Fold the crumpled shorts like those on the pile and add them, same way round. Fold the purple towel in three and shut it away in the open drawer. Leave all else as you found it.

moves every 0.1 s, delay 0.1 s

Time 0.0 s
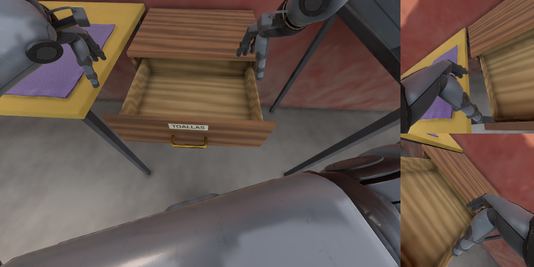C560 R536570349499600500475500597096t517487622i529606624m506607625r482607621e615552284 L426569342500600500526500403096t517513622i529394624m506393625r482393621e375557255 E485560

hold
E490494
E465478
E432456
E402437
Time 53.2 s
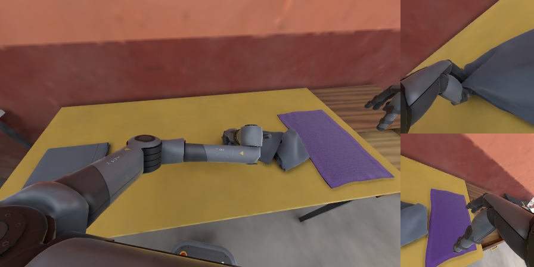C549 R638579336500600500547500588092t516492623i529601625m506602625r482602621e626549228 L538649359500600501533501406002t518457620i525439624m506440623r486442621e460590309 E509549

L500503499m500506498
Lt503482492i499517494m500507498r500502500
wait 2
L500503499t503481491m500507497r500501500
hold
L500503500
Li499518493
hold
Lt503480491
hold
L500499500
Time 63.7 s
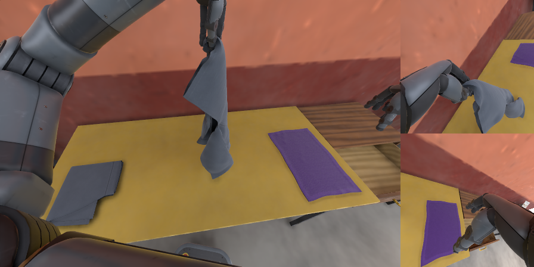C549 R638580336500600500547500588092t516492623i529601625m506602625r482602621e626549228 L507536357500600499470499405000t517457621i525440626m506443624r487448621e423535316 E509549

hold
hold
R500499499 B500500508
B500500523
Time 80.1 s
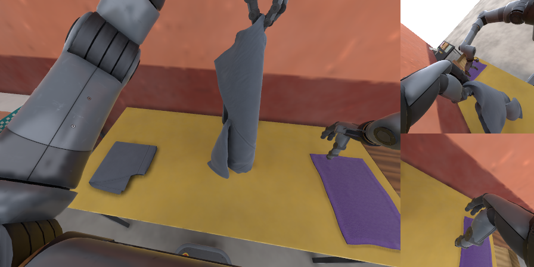C549 R611607327501600500542500591073t517502624i528592625m506592625r483592621e626551218 L532524353500600500409500541000t517457621i525441626m506444624r487449621e458527317 E509549

hold
hold
hold
hold
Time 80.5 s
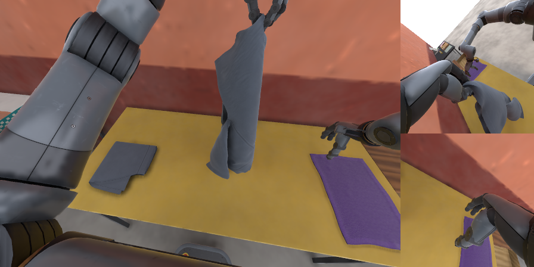C549 R611607327501600500542500591073t517502624i528592625m506592625r483592621e626551218 L532524353500600500409500541000t517457621i525441626m506444624r487449621e458527317 E509549

hold
hold
hold
hold
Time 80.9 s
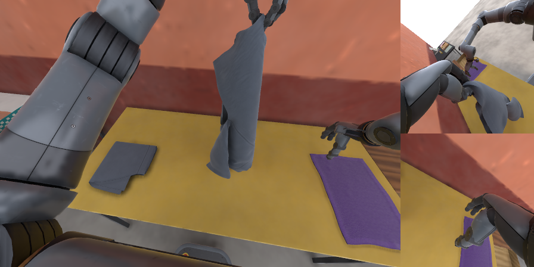C549 R611607327501600500542500591073t517502624i528592625m506592625r483592621e626551218 L532524353500600500409500541000t517457621i525441626m506444624r487449621e458527317 E509549

hold
hold
hold
hold
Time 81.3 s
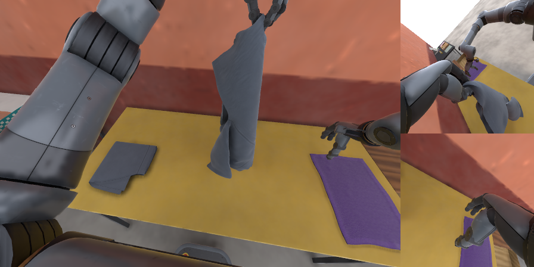C549 R611607327501600500542500591073t517502624i528592625m506592625r483592621e626551218 L532524353500600500409500541000t517457621i525441626m506444624r487449621e458527317 E509549

hold
hold
hold
hold
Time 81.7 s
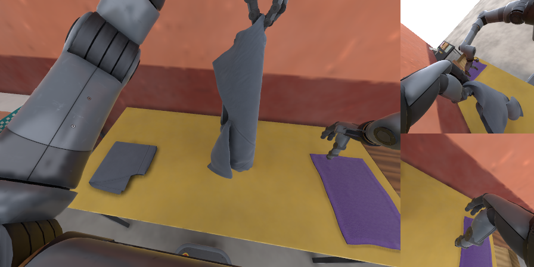C549 R611607327501600500542500591073t517502624i528592625m506592625r483592621e626551218 L532524353500600500409500541000t517457621i525441626m506444624r487449621e458527317 E509549

hold
hold
hold
hold
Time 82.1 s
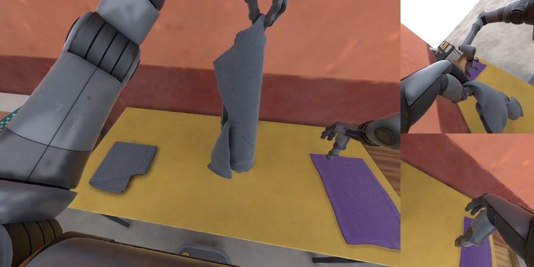C549 R611607327501600500542500591073t517502624i528592625m506592625r483592621e626551218 L532524353500600500409500541000t517457621i525441626m506444624r487449621e458527317 E509549

hold
hold
hold
hold
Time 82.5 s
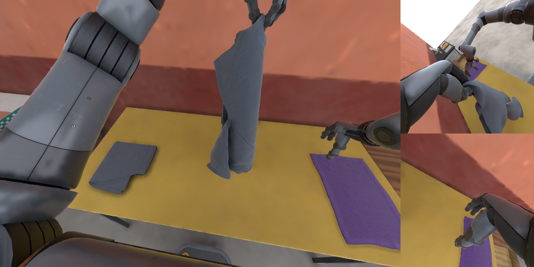C549 R611607327501600500542500591073t517502624i528592625m506592625r483592621e626551218 L532524353500600500409500541000t517457621i525441626m506444624r487449621e458527317 E509549

hold
hold
hold
hold
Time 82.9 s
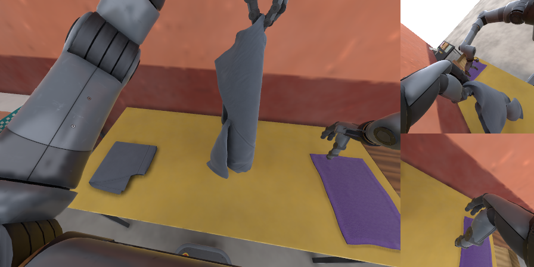C549 R611607327501600500542500591073t517502624i528592625m506592625r483592621e626551218 L532524353500600500409500541000t517457621i525441626m506444624r487449621e458527317 E509549

hold
hold
hold
hold
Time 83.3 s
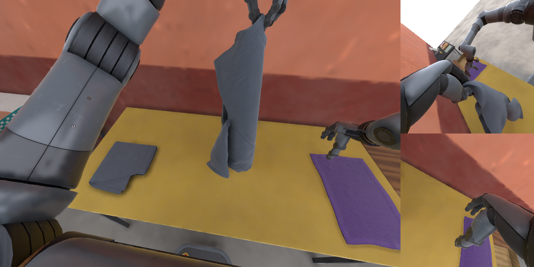C549 R611607327501600500542500591073t517502624i528592625m506592625r483592621e626551218 L532524353500600500409500541000t517457621i525441626m506444624r487449621e458527317 E509549

hold
hold
hold
hold
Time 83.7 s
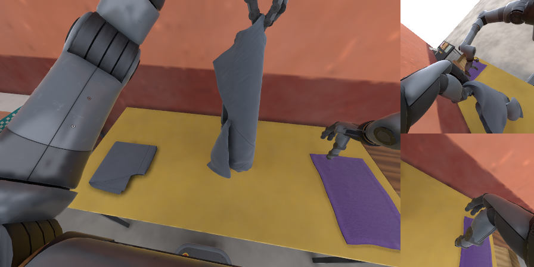C549 R611607327501600500542500591073t517502624i528592625m506592625r483592621e626551218 L532524353500600500409500541000t517457621i525441626m506444624r487449621e458527317 E509549

hold
hold
hold
hold
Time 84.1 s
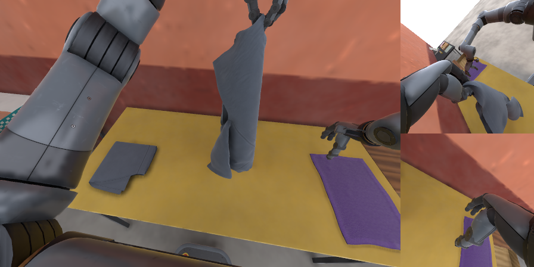C549 R611607327501600500542500591073t517502624i528592625m506592625r483592621e626551218 L532524353500600500409500541000t517457621i525441626m506444624r487449621e458527317 E509549

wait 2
R499501500 L498503499
R498502500500499500500 L496507499
R497502500 L493510500500499500500
R497502500500499500500 L492511500
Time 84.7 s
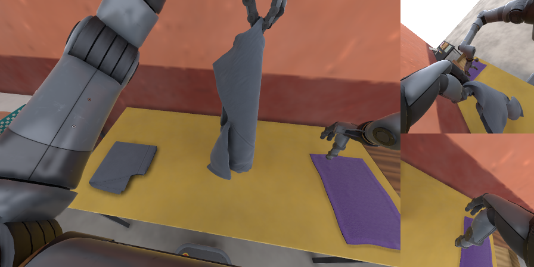C549 R611607327501600500541500591073t517502624i528592625m506592625r483592621e625551219 L531526352500600500409500541000t517457621i525441626m506444624r487449621e457529318 E509549

R497502500 L491514499499499500500
R496503500500499501500 L490516499499499500500
R496503500500498501500 L489517499
R496504500 L488519499500499500500e480516503
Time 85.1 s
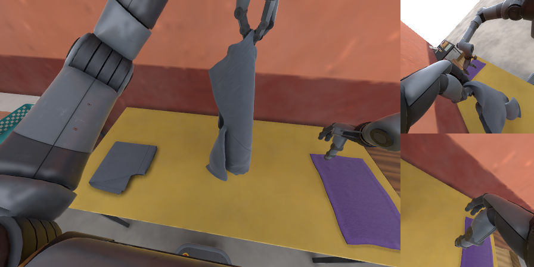C549 R610608327500600500540500592073t517502624i528592625m506592625r483592621e626552219 L528532352500600500408500540000t517457621i525441626m506444624r487449621e451535320 E509549

R495504500500499500500e501506501 L487521498500498500500
R494504500500498500500 L485523498499498500500
R494504500 L484525498
R494506500500498500500 L483526499499499500500
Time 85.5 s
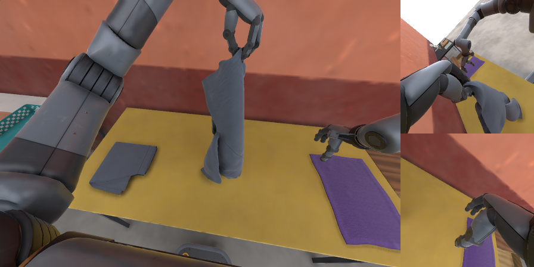C549 R608611327500600500538500593073t517502624i528592625m506592625r483592621e626555219 L522543352500600500407500538000t517457621i525441626m506444624r487449621e442544321 E509549

R494506501500498500500 L483526499500498500500
R495505501501498500500 L482527498500498500500
R495505500501498500500 L481527498499498500500
R494505500500498500500 L481526498499498501500
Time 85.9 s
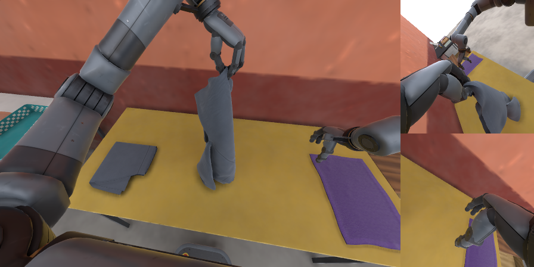C549 R606613327500600500535500594073t517502624i528592625m506592625r483592621e626556220 L515554352500600500406500535000t517457621i525441626m506444624r487449621e432554320 E509549

R493505501 L481526498500497501500
R494505501500499500500 L481526498500497500500
R495505500500499500500 L481526498499497500500
R494506500500499500500 L481526498499497500500
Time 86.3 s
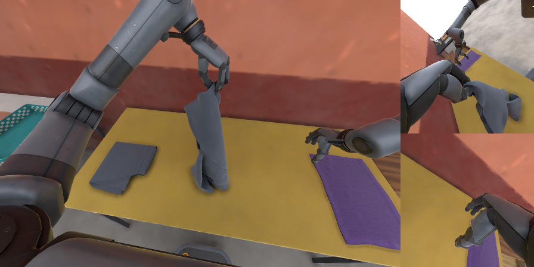C549 R603616328500600500533500594073t517502624i528592625m506592625r483592621e626558221 L507566351500600500405500531000t517457621i525441626m506444624r487449621e423562317 E509549

R494505500500499500500 L480526498500496500500
R494505501500499500500 L480526498500496500500
R494505500500499500500 L480526497500497500500
R494505500500499500500 L480526498500497501500e478510485
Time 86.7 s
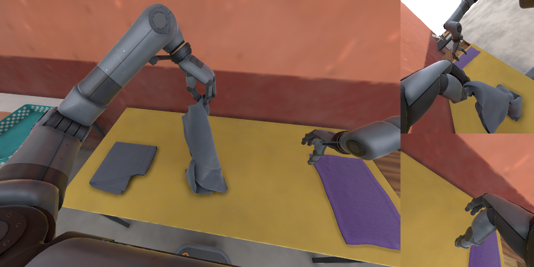C549 R601618328500600500532500595073t517502624i528592625m506592625r483592621e626561222 L498578350500600500403500526000t517457621i525441626m506444624r487449621e413570311 E509549

R495505501500499500500 L480525498500496500500
R495505501500499500500 L480525498499496500500
R495505501500499500500 L479525498499497500500
R494506500500499500500 L479525497500497500500
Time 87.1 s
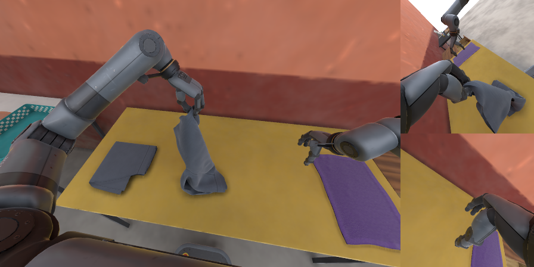C549 R598620329500600500530500595073t517502624i528592625m506592625r483592621e626562223 L489589350500600499402500521000t517457621i525441626m506444624r487449621e404574304 E509549

R494506500 L479525497500496500500
R494505501500499500500 L479525498500496500500
R494504501 L478525498500497501500
R495505500500499500500 L478525497500497501500
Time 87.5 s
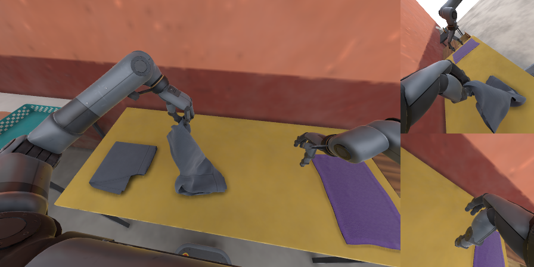C549 R596622329500600500529500596073t517502624i528592625m506592625r483592621e625565224 L480600349500600500401500515000t517457621i525441626m506444624r487449621e397578296 E509549

R495506500 L478525497500496500500
R495505501500499500500 L479524497500496500500
R494505501 L478524498500496500500
R494505500500499500500 L478523498500497500500
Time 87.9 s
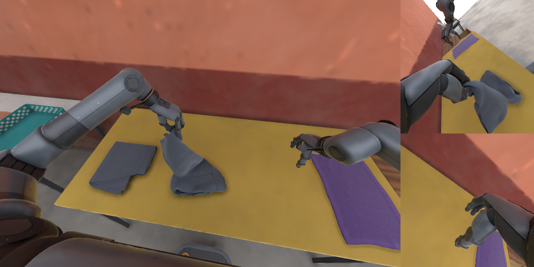C549 R594625329500600500528500596073t517502624i528592625m506592625r483592621e625567225 L471611348500600500401500510000t517457621i525441626m506444624r487449621e390580288 E509549

R495505500 L479522498500497500500
R496504501500499500500 L481520497500497500500
R496504501 L482518498500497500500
R496504500500499500500 L483517498500497501500
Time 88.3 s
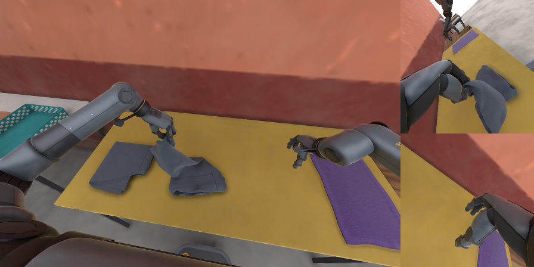C549 R592627330500600500526500596073t517502624i528592625m506592625r483592621e625569226 L462621347500600500400500505000t517457621i525441626m506444624r487449621e386582280 E509549

R497503500 L485516498500497501500
R497503500 L486514498500498500500
R497503500 L487511499500498500500
R497502500500499500500 L489510499
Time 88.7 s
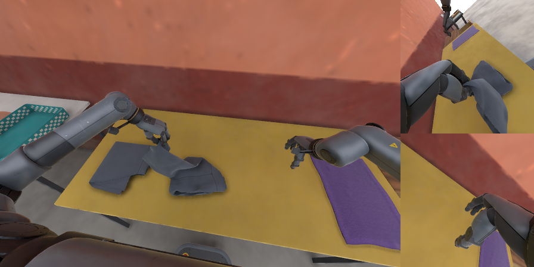C549 R590628330500600500526500597073t517502624i528592625m506592625r483592621e625570227 L455628346500600500400500501000t517457621i525441626m506444624r487449621e384582275 E509549

R498502500 L491509498500499500500
R499502500 L493507499500499500500
L496504499
R500500500
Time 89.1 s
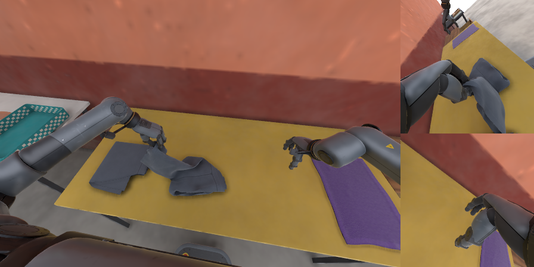C549 R589629330500600500525500597073t517502624i528592625m506592625r483592621e624571227 L450632346500600500400500499000t517457621i525441626m506444624r487449621e382582272 E509549

hold
hold
hold
hold
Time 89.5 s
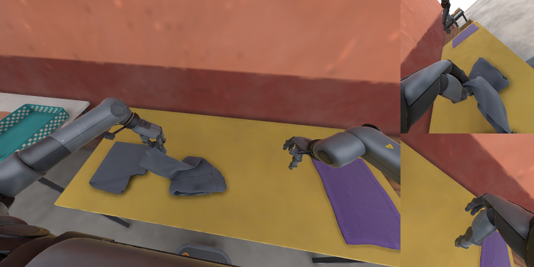C549 R589629330500600500525500597073t517502624i528592625m506592625r483592621e624571227 L450632346500600500400500499000t517457621i525441626m506444624r487449621e382582272 E509549

hold
hold
hold
hold
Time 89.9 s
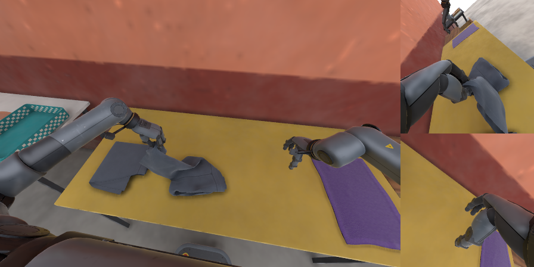C549 R589629330500600500525500597073t517502624i528592625m506592625r483592621e624571227 L450632346500600500400500499000t517457621i525441626m506444624r487449621e382582272 E509549

hold
hold
hold
hold
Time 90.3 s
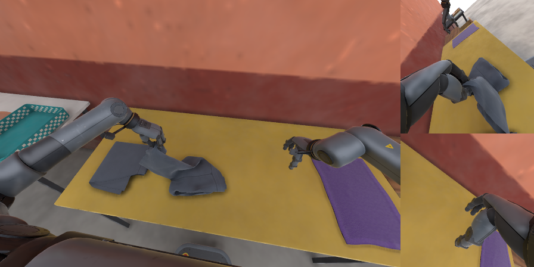C549 R589629330500600500525500597073t517502624i528592625m506592625r483592621e624571227 L450632346500600500400500499000t517457621i525441626m506444624r487449621e382582272 E509549

hold
hold
hold
hold
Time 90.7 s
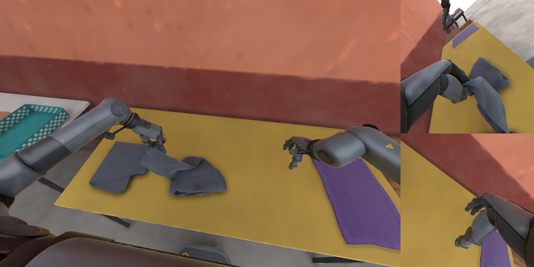C549 R589629330500600500525500597073t517502624i528592625m506592625r483592621e624571227 L450632346500600500400500499000t517457621i525441626m506444624r487449621e382582272 E509549

hold
hold
L502494500500499500500
Rt500499500 L505487501500497500500e498493503
R499500499 L507483501500497500500
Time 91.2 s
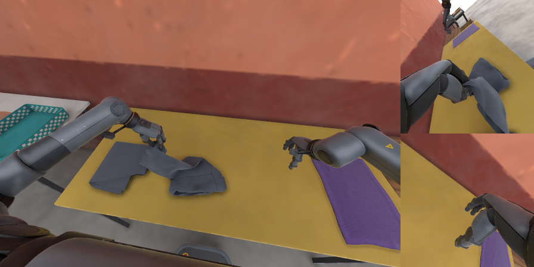C549 R589629330500600500525500597073t517502624i528592625m506592625r483592621e624571227 L451630346500600500400500498000t517457621i525441626m506444624r487449621e382582272 E509549

Rm500501500 L507481500500497500500
R499500498 L507479500500496500500
Rt500499500i500501500r500501500 L509477501500496499500
R499500498 L509476501500496499500
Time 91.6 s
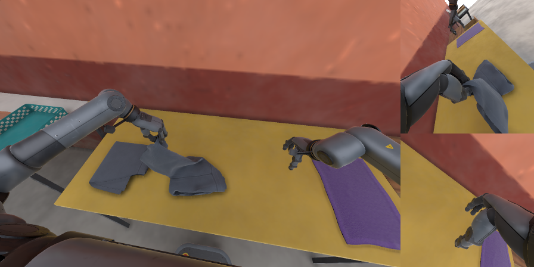C549 R589629330500600500525500597074t517501624i528592625m506593625r483592621e624571227 L454622346500600500400500493000t517457621i525441626m506444624r487449621e381579273 E509549

R499500499i500501500m500501500 L510474501500496500500
R499500499 L511472501499495500500
R498500498t500499500i500501500r500501500 L512470502500494500500
R498500498 L513469502500494500500
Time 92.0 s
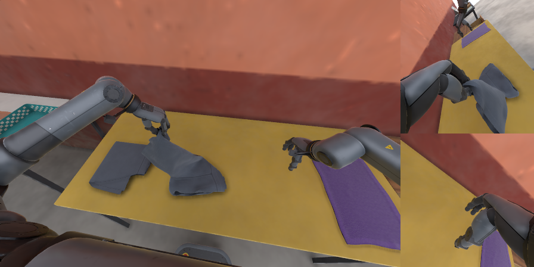C549 R588629329500600500525500597076t517501624i528592625m506593625r483593621e624571227 L459610347500600500401500486000t517457621i525441626m506444624r487449621e382576276 E509549

R497499498501500500500t500499500i500502500m500501500r500502500 L513467501500494500500
R496499498i500501500 L513466501500493500500
R496500497t500499500i500501500m500502500 L514465502500493500500
R497501497i500501500 L515464502500493500500
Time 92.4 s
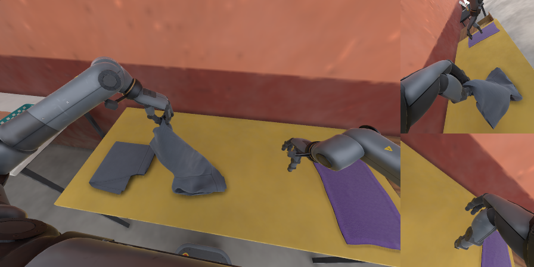C549 R587629328500600501525499597078t516499624i528594625m506594625r483595621e624571226 L464596348500600500403500476000t517457621i525441626m506444624r487449621e383572280 E509549

R497500497t500498500i500502500r500501500 L515463503500492499500
R496500497m500501500 L515463503500492499500t504477489
R495500497m500501500r500502500 L515463502500492500500
R494500497m500501500 L516464502500491500500
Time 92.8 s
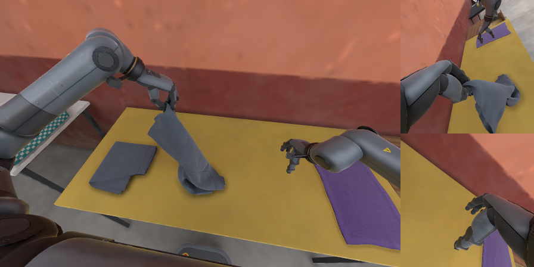C549 R585629327500600501525500597082t516497624i528596625m506596625r483595621e624570226 L471580349500600500406500465000t517457621i525441625m506444624r487449621e385567287 E509549

R495500497t501499500i500501500m500502500 L515465502500491500500
R494500497r500501500 L515465503500488499500
R493500497t500499500i500501500r500501500 L515465504500485499500m500508496
R493499497i500501500 L515465504500484500500
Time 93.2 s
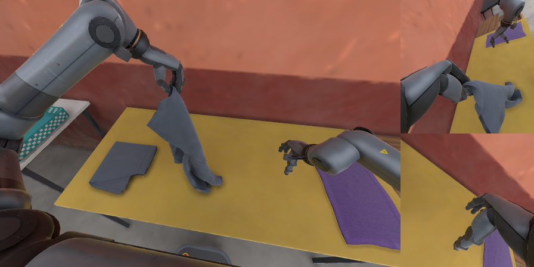C549 R583630326500600500525500597084t517496624i528597625m506597625r483597621e624571226 L478565350501600500413500450000t517457621i525441625m506444624r487449621e390561295 E509549

R493499497500499500500t500499500i500501500m500501500r500501500 L515465504500484500500
R492500497i500501500r500501500 L516465505500484500500
R491500497t500499500i500501500m500502500r500502500 L516465506501485500500
R490500497t500499500m500501500 L515465507501485499500
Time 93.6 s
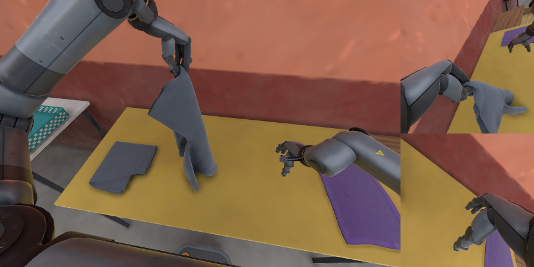C549 R579630325500600500524500597086t517495624i528598625m506598625r483598621e624572227 L485550352500600499428500431000t516457622i525441625m506444624r487449621e397553303 E509549

R490500497500499500500t500499500i500501500m500501500 L514467507500484499500
R489499497t500499500m500501500r500501500 L514469506500484500500
R489499496t500499500i500501500r500501500 L513470506500484500500
R490500496500499500500m500501500 L512473506501484500500
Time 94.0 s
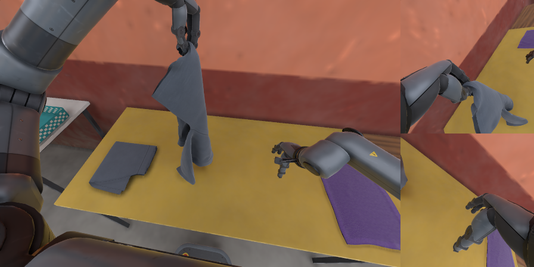C549 R575629324500600500523500597089t516494624i528600625m506600625r483600621e624573228 L491536355500600499446500416000t516457622i525441625m506444624r487449621e407543309 E509549

R490500497t500499500i500501500m500502500r500501500 L511476505501484500500
R490500497r500501500 L510480504500484500500e516476503
R490500497t500499500i500501500r500502500 L509483504500484500500e512472499
R490500496500499500500 L507488504500484499500e508474496
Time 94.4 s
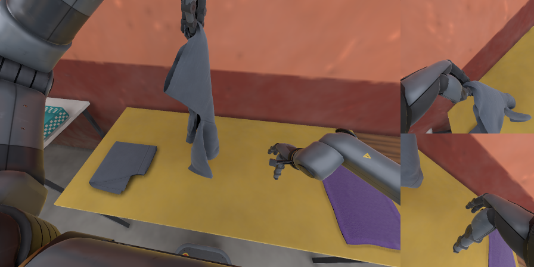C549 R571630322500600500522500597092t516493624i529601625m506601625r483601621e623575229 L495527358500600499468499405000t516457622i525441625m506444624r487449621e416534313 E509549

R490499496 L505492502500484499500e507478496
R491499497 L503495501500485500500e506480495
R491500497t501499500m500501500 L503497501501485500500e506480495
R491500497500499500500 L503498501501484500500e507481495
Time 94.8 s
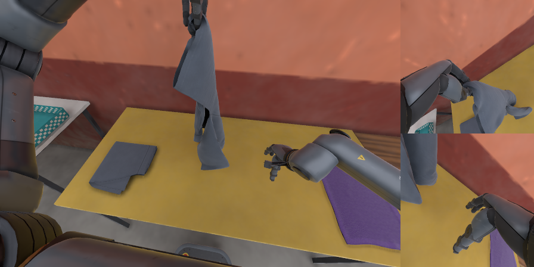C549 R567629321500600500522500598093t516492623i529601625m506601625r482602621e623577230 L498524359500600499490499400000t516457622i525442625m506444624r487449621e419523311 E509549

R491500497 L503498501500484500500e509481495
R492500497i500501500 L503499500500484500500e510482495
R492500497r500501500 L503499500500484500500e510482494
R492500497 L503498500500484500500e511482494
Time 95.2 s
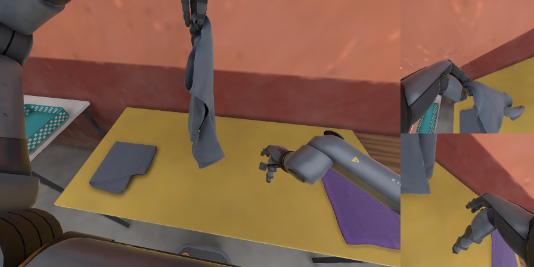C549 R563630320500600501521499598094t517491623i529602625m506602625r482602621e622579232 L499524359500600500515500401000t516457622i524442625m506443624r487449621e423516309 E509549

R492500497500499500500 L503498500500484500500e512483494
R492500497 L503498500501485500500e513484494
R492501497m500501500 L503498500500485500500e514484493
R492501497 L503498500500484500500e515484493
